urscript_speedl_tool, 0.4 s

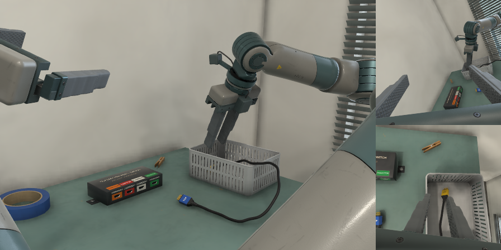R 77 280 973, -24 89 38, 78 -6 63, 35. L -178 45 545, 25 7 97, 90 35 -26, 128. Camera 395, 0 24 97, 100 -2 0

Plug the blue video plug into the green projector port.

speedl(in_tool([-0.091, -0.211, -0.033, -0.15, 0.20, -0.45]), a=5) # right
rq_move(186) # right
speedl(in_tool([-0.001, 0.000, -0.001, 0.00, 0.00, 0.00]), a=5) # left
rq_move(0) # left
